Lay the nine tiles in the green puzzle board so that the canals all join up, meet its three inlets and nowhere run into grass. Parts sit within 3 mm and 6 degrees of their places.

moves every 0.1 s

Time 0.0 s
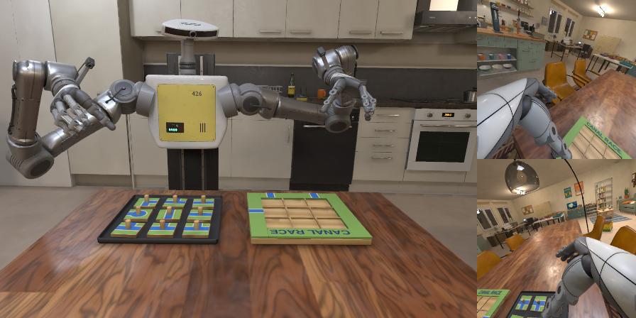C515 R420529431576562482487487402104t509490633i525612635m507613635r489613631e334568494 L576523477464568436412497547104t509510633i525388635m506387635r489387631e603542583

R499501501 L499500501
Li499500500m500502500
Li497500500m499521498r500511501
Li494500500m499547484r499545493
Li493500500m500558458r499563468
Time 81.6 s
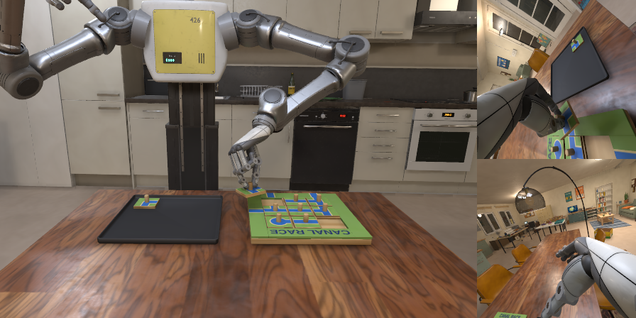C515 R419466431576562482487487402104t509490633i525612635m507613635r489613631e334505494 L509567444517590460591501542000t517461634i517438636m507452568r489454561e589486515

L535506519500520499500
L534509518500520499500
L528514516500520499500
L522517512500519499500
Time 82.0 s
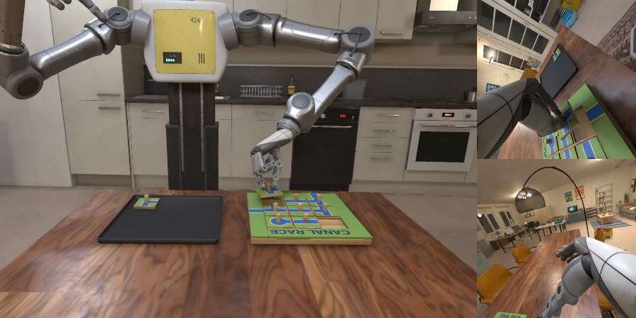C515 R419466431576562482487487402104t509490633i525612635m507613635r489613631e334505494 L521571451506589456599500514000t517461634i517438636m507452568r489454561e595477522

L513516507500515499500
L506510503500511499500
L501505501500506499500
hold
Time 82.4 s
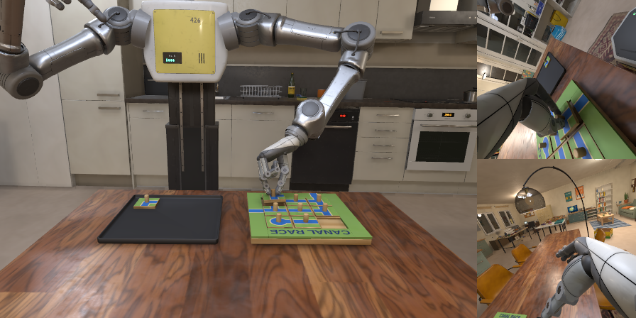C515 R419466431576562482487487402104t509490633i525612635m507613635r489613631e334505494 L524575451501589455600499501000t517461634i517438636m507452568r489454561e595475521

hold
hold
L500501501
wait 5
L498500501
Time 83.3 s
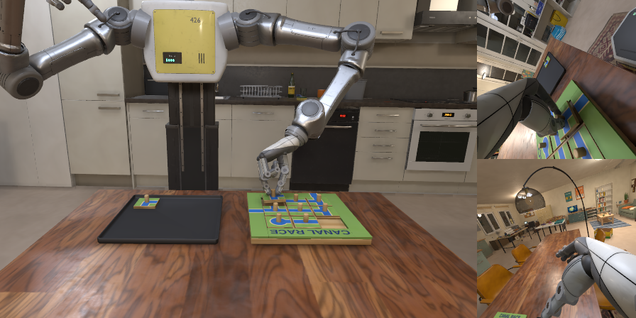C515 R419466431576562482487487402104t509490633i525612635m507613635r489613631e334505494 L524575451502589455600499501000t517461634i517438636m507452568r489454561e595475520

hold
hold
hold
L500503502
L501504502500501501500
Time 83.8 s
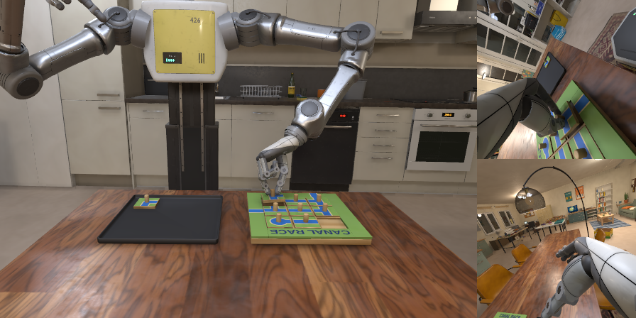C515 R419466431576562482487487402104t509490633i525612635m507613635r489613631e334505494 L524575452502589455600499501000t517461634i517438636m507452568r489454561e594475520

L500505502
L500504501
L498503502
L497502503
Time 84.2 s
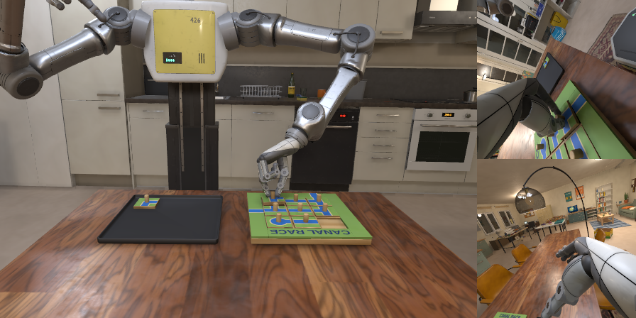C515 R419466431576562482487487402104t509490633i525612635m507613635r489613631e334505494 L524577452500589455600500500000t517461634i517438636m507452568r489454561e594477521

L497503503501500501500
L499504501502500502500t501491498i501510497r500499499
L501505500504500505500t500496499i500503499r500500499
L503505499506500506500t500499500i500499500r500501500
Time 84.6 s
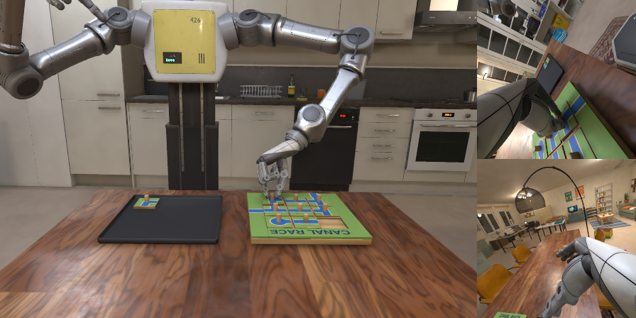C515 R419466431576562482487487402104t509490633i525612635m507613635r489613631e334505494 L523578452497591458600503500001t516463635i517439636m507452568r489454560e594478520

L502503498505500504500t500499499i500498500r500501501
L501501499502500502500t500500499i500499500r500500501
Lt500501500i500499500
Lt500503500i500497500
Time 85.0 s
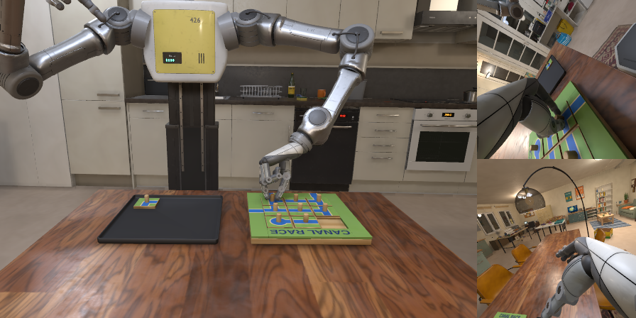C515 R419466431576562482487487402104t509490633i525612635m507613635r489613631e334505494 L524579452493592462600508500003t516463634i517436636m507451568r489454561e593477519

Lt499505500i499494499m500501503r500501503
Lt499506500i499496499m500502505r500501506
L499499501t499504500i499499500m500503505r500501506
L499492501500502500500t499506500i500498500m500502505r500501505
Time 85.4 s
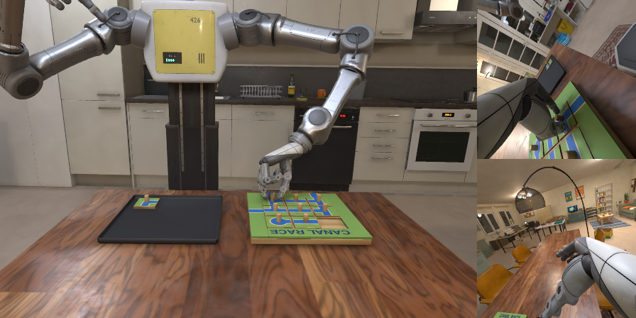C515 R419466431576562482487487402104t509490633i525612635m507613635r489613631e334505494 L524579452493592462600508500009t516468634i516432635m507454573r489455566e593477519

L496484501500504500500t500503500m500501504r500501504
L485480501500508499500t500501500i500499500r500501503
L471481502500512499500t500498500m500500502
L459487502500514500500m500500502r500500501
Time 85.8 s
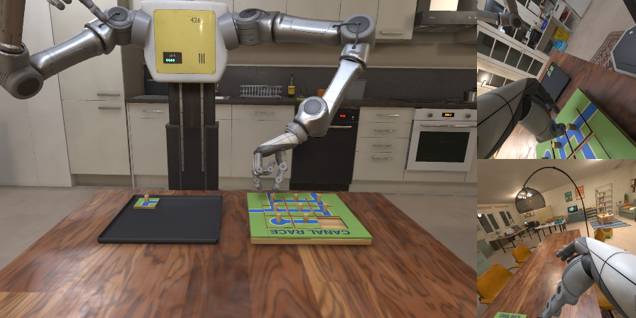C515 R420466431576562482487487402104t509490633i525612635m507613635r489613631e334505494 L518571452490592462599507489011t515470634i517430636m507455576r489457570e591469513

L452495502501515500500
L448499502501515500500m500499502
L448500502500514500500
L448500502500514500500
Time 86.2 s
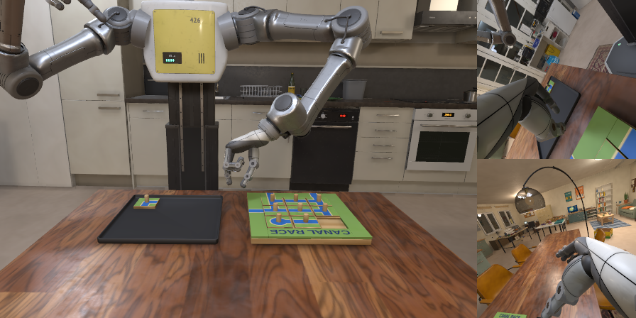C515 R419466431576562482487487402104t509490633i525612635m507613635r489613631e334505494 L497570453482592466595507469010t515469634i517430636m507454579r489456571e581468498

L448500503500514500500m499499501
L448500503500514500500m499499501
L449500502500514500500
L449500502500515500500m500499501
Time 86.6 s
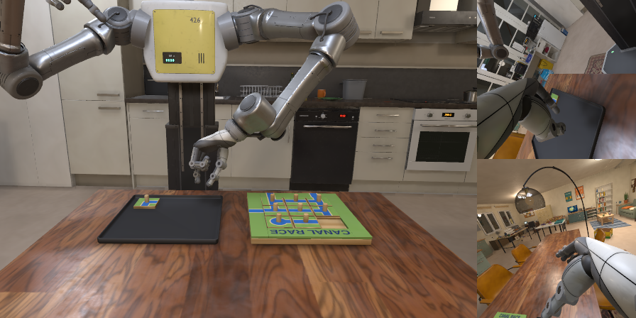C515 R419466431576562482487487402104t509490633i525612635m507613635r489613631e334505494 L474570453476592470586507450011t515469634i517430636m506454579r489456571e565468484

L449501502500514500500
L448502503500514500500
L449504502500514500500
L452509502500514500500
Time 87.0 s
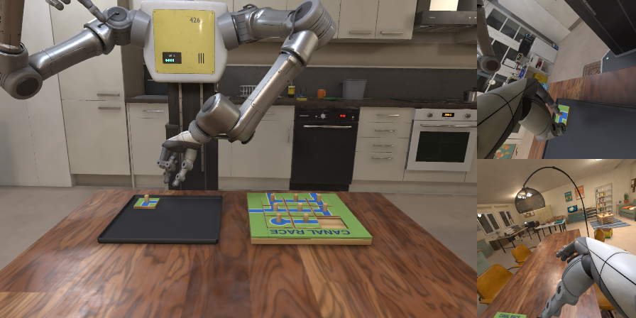C515 R419466431576562482487487402104t509490633i525612635m507613635r489613631e334505494 L453570454470592476574507433011t515469634i517430636m507453580r489456571e544469472

L456513502500514500500
L469512502500511500500
L481508501500507500500
L493504501499504500500
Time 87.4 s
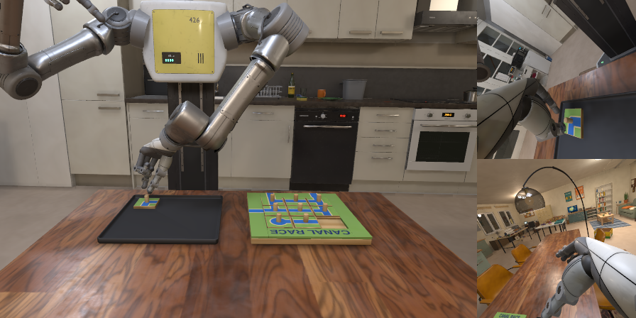C515 R419466431576562482487487402104t509490633i525612635m507613635r489613631e334505494 L438575454467593482562507422011t515469634i517430636m507453580r489456571e527474468

L499502501
hold
hold
hold
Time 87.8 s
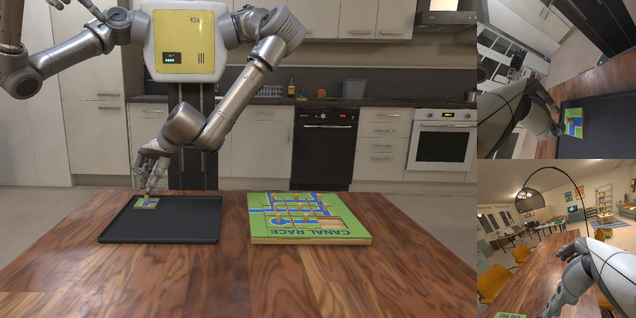C515 R419466431576562482487487402104t509490633i525612635m507613635r489613631e334505494 L437575454467592481561506421011t515469634i517430636m507453580r489456571e526474468

hold
hold
L502500501
L503500501
hold
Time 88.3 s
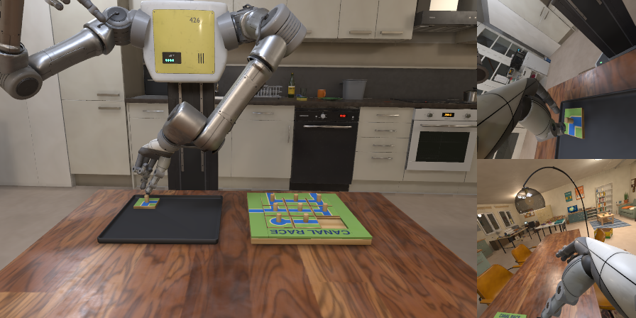C515 R419466431576562482487487402104t509490633i525612635m507613635r489613631e334505494 L438575454467592481561506421011t515469634i517430636m507453580r489456571e527474468

hold
hold
L500506501
L500512501t500499500i500502500
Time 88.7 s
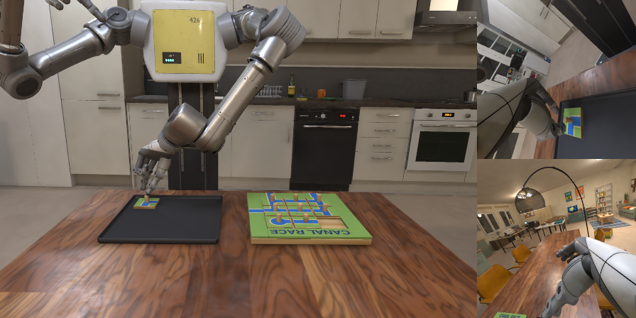C515 R419466431576562482487487402104t509490633i525612635m507613635r489613631e334505494 L438577454467592482561506421011t515469634i517430636m507453580r489456571e527474468

L500515501t500496500i500505500
L501514501i500505500
L501509501t501496500i501506500
L501505501t501496500i501506500
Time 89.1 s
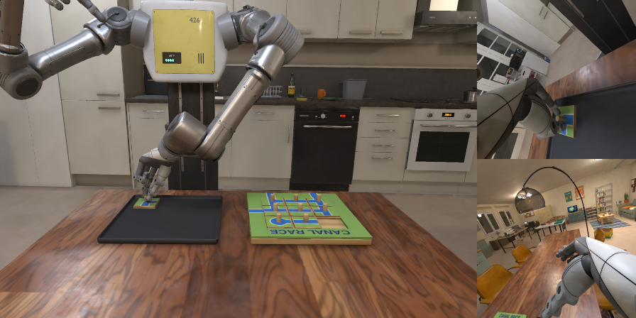C515 R419466431576562482487487402104t509490633i525612635m507613635r489613631e334505494 L438581454467592482561506421004t516464634i517436636m507453580r489456571e526479469

Li501506500
Lt500499500
Lt500497499i500505498m500500499
Lt501492497i501508496m500500497r500500498
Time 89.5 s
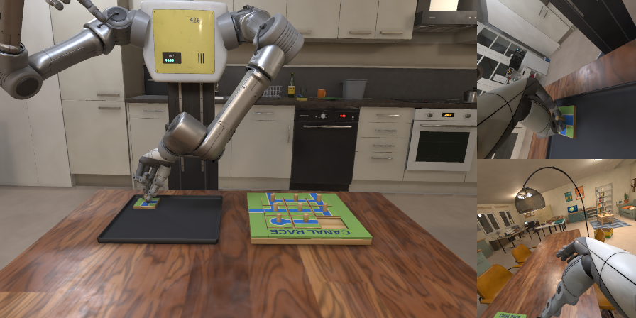C515 R419466431576562482487487402104t509490633i525612635m507613635r489613631e334505494 L438582455467592481561506421002t516464634i517439636m507453580r489456571e525479469

L501499500500499500500t501488496i502511495m500500496r500500497
L504490500500497500500t501488496i502510496r500500497
L508480499500494500500t501489497m500500497r500500497
L515472498500488500500t501489497m500500497r500500497
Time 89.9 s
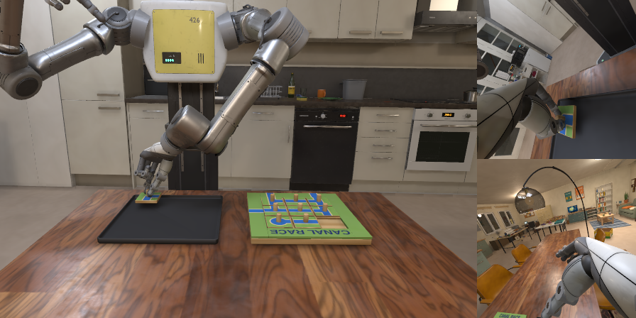C515 R419466431576562482487487402104t509490633i525612635m507613635r489613631e334505494 L440576454468593479566506425001t516463634i518440635m507453576r489456567e529476469

L521470496500483500500t500489497m500500497r500500497
L525478495500481500500t501489497m500500497r500500497
L526488494500481500500t501489497m500500497r500499497
L527496494500481500500
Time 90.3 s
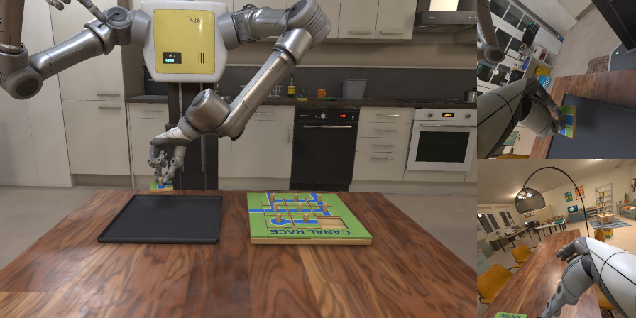C515 R419466431576562482487487402104t509490633i525612635m507613635r489613631e334505494 L450568451476593472584505446001t516463634i518440635m507452572r489456563e543468472

L526500494499481499500t501489497i501510497m500500497r500499498
L526501494499480499500
L525500494499480500500t501490497m500500497r500499498
L525501494500480500500
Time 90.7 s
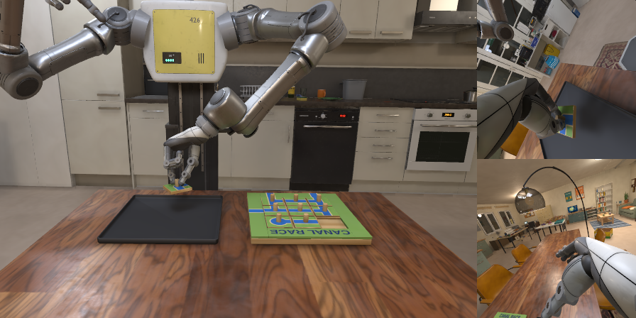C515 R419466431576562482487487402104t509490633i525612635m507613635r489613631e334505494 L460568448485593466595504469001t516463634i517439635m507452569r489455561e556470478

L525501494500481499500t501490497m500499498r499499499
L525501494500481499500t501490497
L525501493499481499500t501490497r500499500
L526501493499480499500t501490497
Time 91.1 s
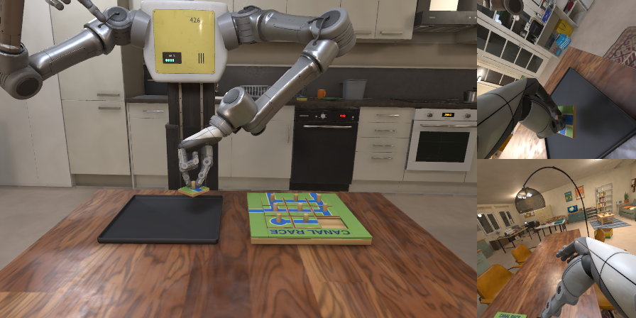C515 R419466431576562482487487402104t509490633i525612635m507613635r489613631e334505494 L472568444498593463600503500001t516463634i517439636m507451568r489454560e565472485

L525500493500480500500t501490497
L525501494500481500500t501490497
L525501493500481499500t501490497
L525501493500480499500t501490497
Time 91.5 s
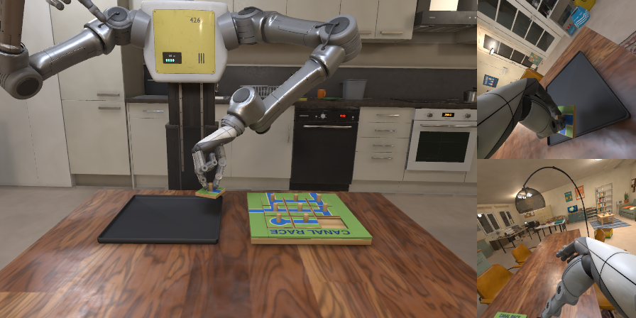C515 R419466431576562482487487402104t509490633i525612635m507613635r489613631e334505494 L484568441509593465596502529001t516463634i517439636m507451568r489453560e572475491

L525500493500480499500t501490497
L525500492499481499500t501490497
L525501493500481499500t501490497
L525501492500480499500t501490497
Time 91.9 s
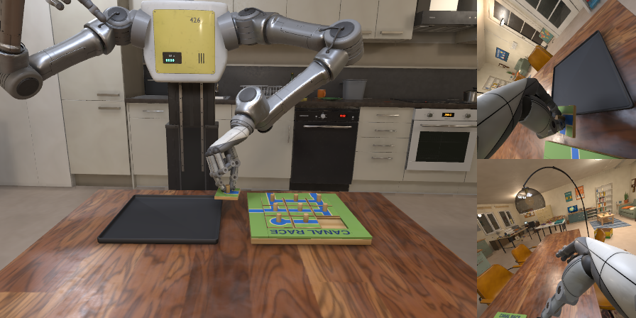C515 R419466431576562482487487402104t509490633i525612635m507613635r489613631e334505494 L495568438519593470584501555001t516463634i517439636m507451568r489453560e576478496

L526501492500480499500t501490497
L525500492500481499500t501490497
L525500492500481499500t501490496e502499502
L525500492500480499500t501490496e501497500
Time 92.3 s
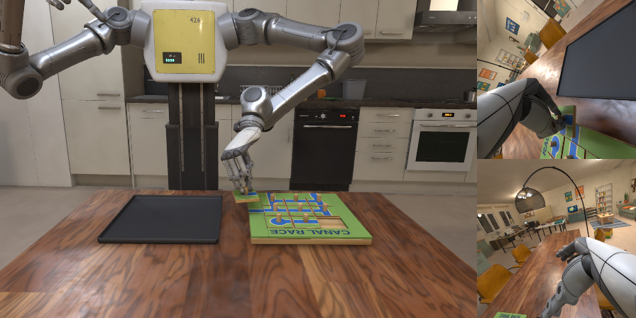C515 R419466431576562482487487402104t509490633i525612635m507613635r489613631e334505494 L504568435527593476567500574001t516463634i517440635m507451568r489453560e578479498

L526501492500480499500t501489497e501497500
L526500492500481499500t500490497
L526500492500481499500t500490497
L526500492500480499500t500490497
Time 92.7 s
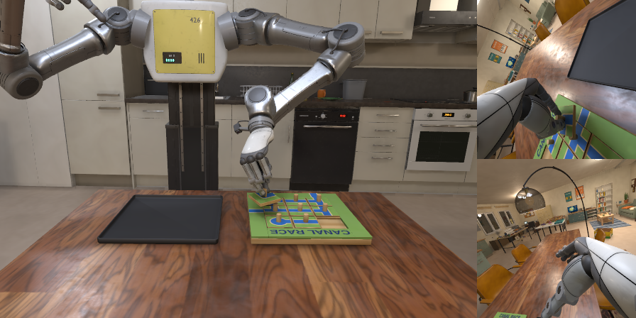C515 R419466431576562482487487402104t509490633i525612635m507613635r489613631e334505494 L516568431533593485544499590001t516463634i517440636m507451568r489453560e579479499

L526501492501480499500t500490497
L526501492501480500500t500490497
L526500491500481500500t500490497e497497496
L526500492500481499500t500490497
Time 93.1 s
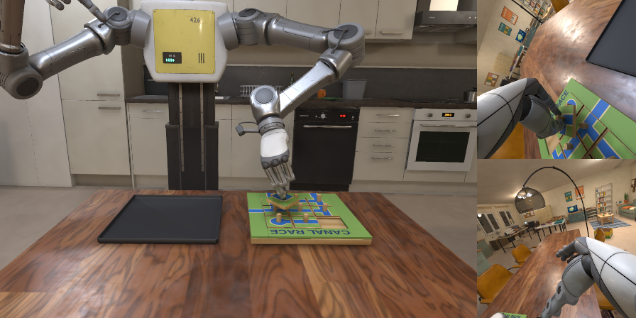C515 R419466431576562482487487402104t509490633i525612635m507613635r489613631e334505494 L527568428535593496516498599001t516463634i517440636m507451568r489453560e579479499

L526500491500480499500t500490497
L526500492501480499500t500490497
L527500492501481500500t500490497
L527500492500481500500t500490497
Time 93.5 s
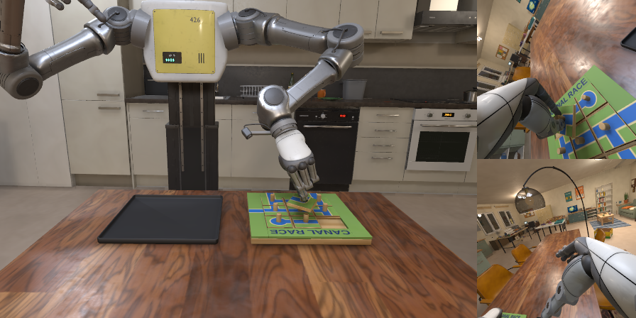C515 R419466431576562482487487402104t509490633i525612635m507613635r489613631e334505494 L540568424534593509484496599001t516463634i517440636m507451568r489453560e578479498

L527501492500481500500t500490497e495499494
L526504492501481499500t500490497e493501493
L526507491501480499500t500490497e491504492
L524512492500480500500t500490497e489508492
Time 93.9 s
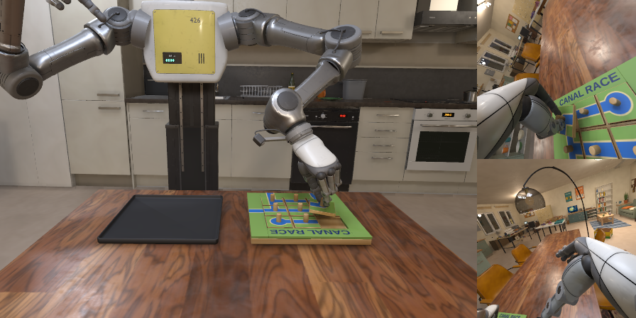C515 R419466431576562482487487402104t509490633i525612635m507613635r489613631e334505494 L550570421531593519460495591001t516463634i517439636m507451568r489453560e576481496

L520516494500481500500t500490497
L513514497500486500500t500490497
L506510499500490500500t500490497
Lt500490497
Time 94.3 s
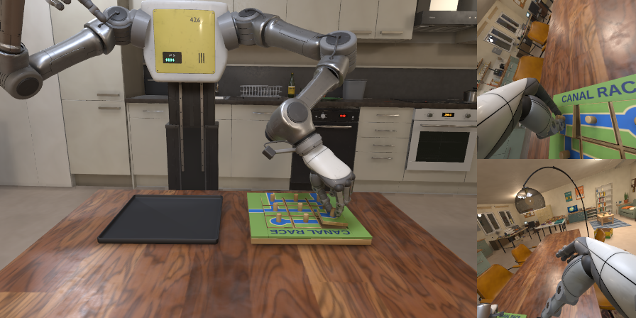C515 R419466431576562482487487402104t509490633i525612635m507613635r489613631e334505494 L556575419525593526440494579001t516463634i517439636m507451568r489453560e572485494

Lt500490497
Lt500490497
Lt500490497
Lt500490497
Lt500490497
Lt500490497
Lt500490497
Lt500490497
Lt500490497
Lt500490497
Lt500490497
Lt500490497
Lt500490497
Lt500490497
Lt500490497
L499501501499500499500t500490497
